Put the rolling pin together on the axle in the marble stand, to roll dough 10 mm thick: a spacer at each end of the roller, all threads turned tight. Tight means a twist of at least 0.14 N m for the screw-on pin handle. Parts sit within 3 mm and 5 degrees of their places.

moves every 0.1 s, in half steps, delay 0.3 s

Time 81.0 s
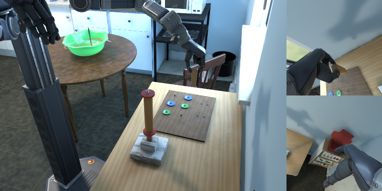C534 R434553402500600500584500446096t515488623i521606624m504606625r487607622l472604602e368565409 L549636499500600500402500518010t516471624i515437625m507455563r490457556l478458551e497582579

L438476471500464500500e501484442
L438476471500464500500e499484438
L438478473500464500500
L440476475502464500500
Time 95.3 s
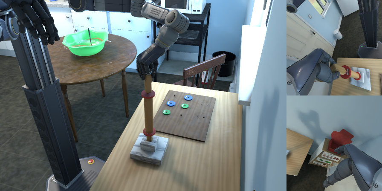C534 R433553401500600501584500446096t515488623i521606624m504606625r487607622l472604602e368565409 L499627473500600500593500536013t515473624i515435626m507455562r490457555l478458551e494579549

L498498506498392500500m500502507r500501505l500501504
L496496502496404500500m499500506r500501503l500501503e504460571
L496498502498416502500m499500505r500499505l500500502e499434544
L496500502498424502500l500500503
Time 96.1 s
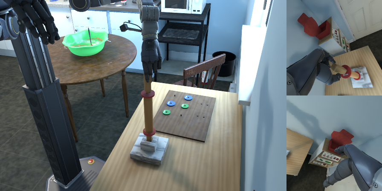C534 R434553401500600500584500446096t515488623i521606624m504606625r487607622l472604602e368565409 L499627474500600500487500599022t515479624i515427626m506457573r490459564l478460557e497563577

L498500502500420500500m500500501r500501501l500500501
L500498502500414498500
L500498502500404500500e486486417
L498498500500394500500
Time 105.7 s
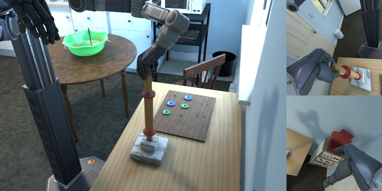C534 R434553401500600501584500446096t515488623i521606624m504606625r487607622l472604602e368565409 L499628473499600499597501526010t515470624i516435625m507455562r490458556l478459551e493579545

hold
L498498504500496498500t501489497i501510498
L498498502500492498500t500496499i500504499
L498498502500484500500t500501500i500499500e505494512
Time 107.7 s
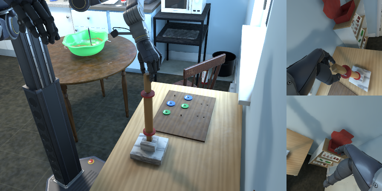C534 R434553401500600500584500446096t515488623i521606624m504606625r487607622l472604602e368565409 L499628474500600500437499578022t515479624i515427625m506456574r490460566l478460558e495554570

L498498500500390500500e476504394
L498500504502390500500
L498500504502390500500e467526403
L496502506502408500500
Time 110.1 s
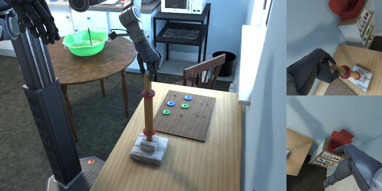C534 R434553401500600500584500446096t515488623i521606624m504606625r487607622l472604602e368565409 L499628474500600501451499587011t515472624i516435625m506456571r490460563l479461557e495554572

L500498502498568500500m500500497r500499497l500500498e511596509
L498498502498574500500
L498498504500582500500m500500497r500499498l500499498
L498498502500588500500e501544440
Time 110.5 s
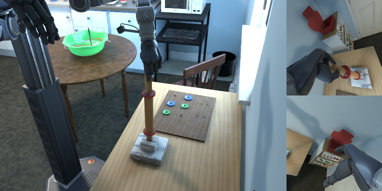C534 R434553401500600500584500446096t515488623i521606624m504606625r487607622l472604602e368565409 L499628474500600500499500600011t515471624i516435625m506456567r490460559l479460554e498569577

L498498502500596500500
L498498502500606498500m500499498r499499499l500499499
L498500502500610498500e478492376
L496498502500598500500
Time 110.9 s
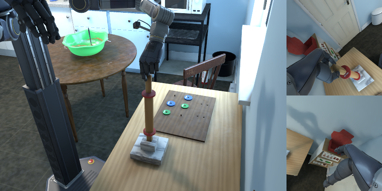C534 R434553401500600500584500446096t515488623i521606624m504606625r487607622l472604602e368565409 L499628474500600500561500579010t516471624i515435625m506456564r490459557l479460552e498580567

L496496502500558500500r500499499l500499499
L498498504500520498500
hold
hold
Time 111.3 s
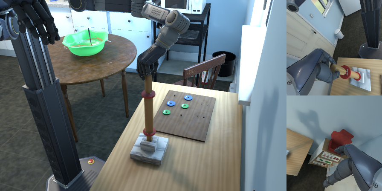C534 R434553401500600501584500446096t515488623i521606624m504606625r487607622l472604602e368565409 L499628473499600499597501526011t516471624i515435625m506455563r490458556l478459551e493579545

hold
hold
L498498502500496500500t501493498i501507498
L498498502500492500500t500499500i500501500
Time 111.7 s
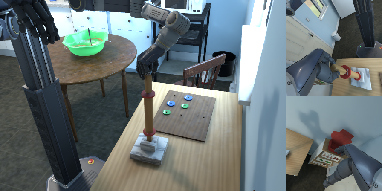C534 R434553402500600500584500446096t515488623i521606624m504606625r487607622l472604602e368565409 L499628474500600499597500524011t516471624i515435625m506455563r490458556l478458551e493579545

L498498504500486500500t500501500i500499500
L500498506500474500500t500503500i500497500
L500498506500442500500t500504500i500496500e519504566
L500500506500410500500t500504500i500496500
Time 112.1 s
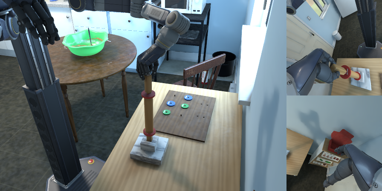C534 R433553401500600501584500446096t515488623i521606624m504606625r487607622l472604602e368565409 L499628473500600500595500530012t515472624i515434625m506455563r490458556l478458551e494579547

L500498506500394500500t500504500i500497500m500501505r500500503l500502503e515502610
L498498504498392500500t500503500i500497500m500501506r500501504
L496496502498404500500m500499507r500502507l501502506e504454573
L496498502498416500500m500500506l501500504
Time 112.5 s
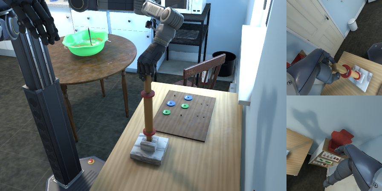C534 R434553401500600501584500446096t515488623i521606624m504606625r487607622l472604602e368565409 L499628474500600501562499578019t515477624i515430625m506456564r490458556l478458551e498580566

L498500502498422500500t500501500m500500505r500500504e496428524
L498500500498428500500m500500502r500500502l500500502
L498498502500432500500m500500502r500500502e489424485
L496498504500432502500e490448473
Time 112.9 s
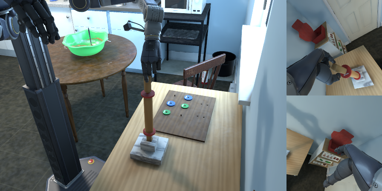C534 R434553401500600500584500446096t515488623i521606624m504606625r487607622l472604602e368565409 L499628474500600500500500600021t515478624i515427625m506456572r490459563l479460557e498568577

L498498504500426502500r500500502l500500501e495474467
L500498502500420500500
L500500502500414500500e491480433
L498500500500404500500l501501501
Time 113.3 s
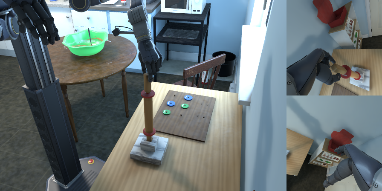C534 R434553401500600500584500446096t515488623i521606624m504606625r487607622l472604602e368565409 L499628474500600500450499586022t515479624i515427625m506456574r490460565l478460558e496556573

L498498500500394500500e482494400
L498498502500390500500
L498498502502390500500e472516397
L498500504502392500500
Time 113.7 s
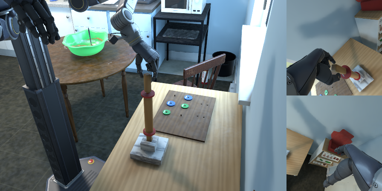C534 R434553401500600500584500446096t515488623i521606624m504606625r487607622l472604602e368565409 L499628474499600499406500533022t515479624i515427625m506456574r490460566l479461560e493553556

L498500506502408500500
L496502506502450502500
hold
L497500508500498500500
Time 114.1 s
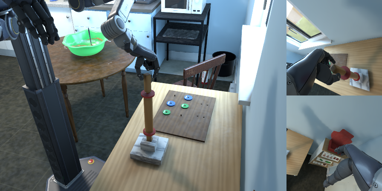C534 R433553401500600500584500446096t515488623i521606624m504606625r487607622l472604602e368565409 L499627473501600499409500458022t515479624i515427625m506456574r490460566l479461560e487558537

hold
hold
L500500502502504500500t500496500i500503500
L500500502500508500500
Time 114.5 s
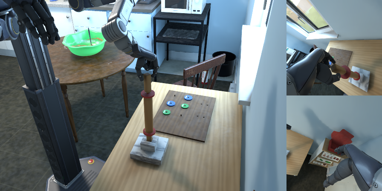C534 R434553401500600500584500446096t515488623i521606624m504606625r487607622l472604602e368565409 L499628474500600499413500452022t515479624i515427625m506456574r490460566l479461560e487558536

L500500502500516500500e501490508
L500498504500526500500t500497500i500503500
L500498504500558500500t500497500
L500498504498590502500i500503500e526478574
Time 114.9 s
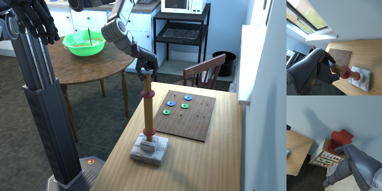C534 R434553401500600501584500446096t515488623i521606624m504606625r487607622l472604602e368565409 L499628473500600500409500458017t515475624i516430625m506456574r490460566l479461560e487557537

L500498506498606502500t500497500i500503500
L500498506500608500500t500501500i499500500e525488596
L498498506498606500500t500496499i500504499m500500499r500500499l500500499
L498498504498602500500t500489497i501510497m500500497r500500497l500500497e515508591
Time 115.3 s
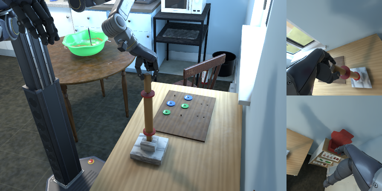C534 R433553401500600501584500446096t515488623i521606624m504606625r487607622l472604602e368565409 L499628473499600500401499516013t516473624i516432625m506456574r490460566l479461560e492553551

L500498502498590500500t500486497i502513497l501500497e507504569
L502498502498578500500m500500497r500500497
L504498502498572500500t499493498m500500497r500500497l501499497
L504498504498568500500t498495499i500506499m500500497r500500497e511552535
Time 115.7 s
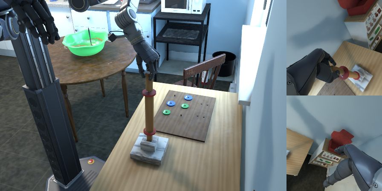C534 R433553401500600500584500446096t515488623i521606624m504606625r487607622l472604602e368565409 L499628474500600501445499583000t518463622i517441623m506456571r490460564l479461557e495553569

L506498504498568500500t498496499m500500497r500500497l500500498
L504500504498568502500t498496499i500504499m500500497r500500497l500500498e511596509
L504500504500572502500t499495499i501505499m500500497l500500498
L504500504500570500500m500500497r500499497l500499498
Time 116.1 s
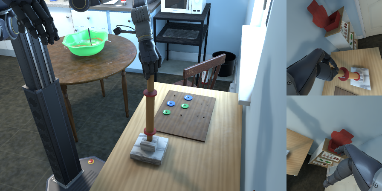C534 R433553401500600500584500446096t515488623i521606624m504606625r487607622l472604602e368565409 L499628473501600500487500599000t518459621i517446623m506456568r490460561l479460554e497563577

L502502500500542502500t498494498i501505498
L504502500500512502500t497493498i501506498m500499498l500499499
L504502500r499499499l500499499
Lm500499499
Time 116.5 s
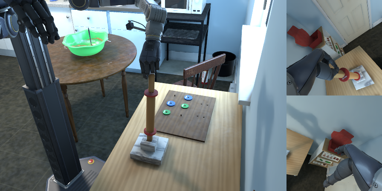C534 R433553401500600500584500446096t515488623i521606624m504606625r487607622l472604602e368565409 L498627474500600500531500595000t520458622i517447623m506456564r490459557l479460552e498577574

L500500502500500500500t496501501i499499501m500499498r500499498l500499498
Lt496504501i499497501m500500501r500499500l500499500
Lt496503501m500501503r500500502l500500502
L504500502t497501500i500499500m500501504r500500503l501501503
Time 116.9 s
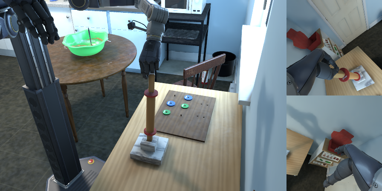C534 R433553401500600500584500446096t515488623i521606624m504606625r487607622l472604602e368565409 L498627474501600499532500595000t519458622i517446624m506455562r490458556l478459551e498577574

Lm500501503r500500503l501501503
Lt497497499i500503499m500500503r500500502l501501502
Lt497492497i501508497m500500501
Lt498490497i502510497m500499498r500500498l500500499
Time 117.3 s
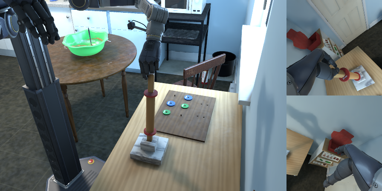C534 R434553401500600500584500446096t515488623i521606624m504606625r487607622l472604602e368565409 L498627474501600499532500595000t519461623i516444624m507456566r490458559l479459553e498577575

Lt498491497m500500497l500499498
Lt498493498i501506498m500500498l500500498
Lt497503500i499497500m500500502r500500502l501501501
Lt496518502i498483502m500502504r500503504l500500503
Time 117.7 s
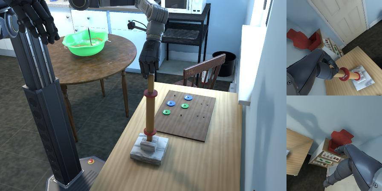C534 R433553401500600500584500446096t515488623i521606624m504606625r487607622l472604602e368565409 L498627474501600499532500595000t519458623i517447624m507456565r490458558l479459553e498577575

Lt496526502i498476502m500501507r500501507l500501504
Lt496527501i499479501m500500505
Lt496521500m500499504
L500500504t497513499m500500503r500500502l500500502
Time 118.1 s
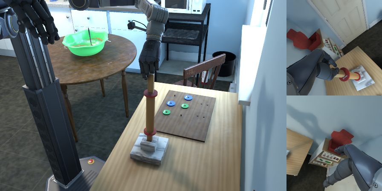C534 R433553401500600500584500446096t515488623i521606624m504606625r487607622l472604602e368565409 L498627474501600499532500595011t518471624i515432626m507457569r490460562l478460555e498577575

Lt499501500
Lt501495500
Ll500500501
hold
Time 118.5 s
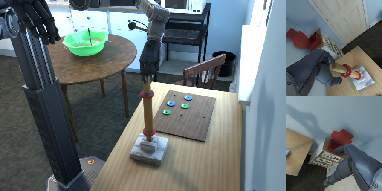C534 R434553401500600500584500446096t515488623i521606624m504606625r487607622l472604602e368565409 L499628474501600500532500595037t514491624i515422625m507457574r490460566l478460558e498577575

hold
L500498502500496500500t500499500i500501500l501501501
L500498502500492500500t500496500i500504500
L498498502500486500500
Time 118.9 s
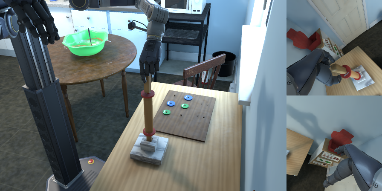C534 R433553401500600500584500446096t515488623i521606624m504606625r487607622l472604602e368565409 L499628474501600500532500595031t515485624i515422625m507457574r490460566l478460559e498577575

L498498502498476500500t500495500i500505500e501480508
L498498504498458500500t501483497i502517497m500500498r500500497l500499498e501456514
L500498504500440500500t500496500i500504500m500499500r500500499l500499500
L498498504500434500500t499503501i499495501r500500501l500500501e496430500
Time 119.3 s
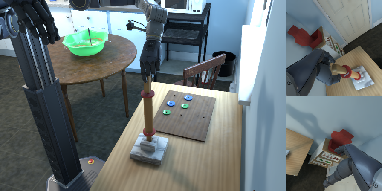C534 R434553401500600500584500446096t515488623i521606624m504606625r487607622l472604602e368565409 L499628473500600500521500598025t515481624i515426625m507457574r490460566l479461560e498575576

L496500504500432500500t500508501i499491501r500500501
L496498502500434500500e498478480
L496500500498434502500t500502500i500499500e504526478
L500500500498422502500e507554464
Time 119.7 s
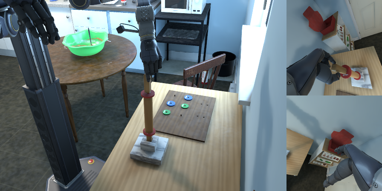C534 R433553401500600500584500446096t515488623i521606624m504606625r487607622l472604602e368565409 L499627474501600500474500597023t515479624i515427626m507456574r490460566l479461560e497560576

L502498502500406500500
L500498504500418500500t500499500
L498496502500458498500
hold
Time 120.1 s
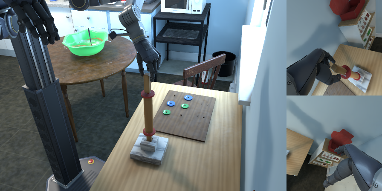C534 R434553401500600500584500446096t515488623i521606624m504606625r487607622l472604602e368565409 L499628474500600500425500566026t515481624i515425626m507456574r490460566l479461560e498567568

hold
L500500506500500500500
hold
hold
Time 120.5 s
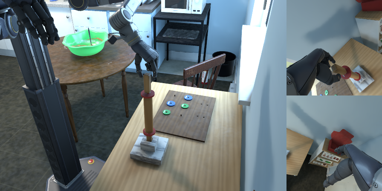C534 R433553401500600501584500446096t515488623i521606624m504606625r487607622l472604602e368565409 L499627473501600500414501551025t515481624i515425626m507456574r490460566l479461560e497567564

hold
hold
L498500502
hold
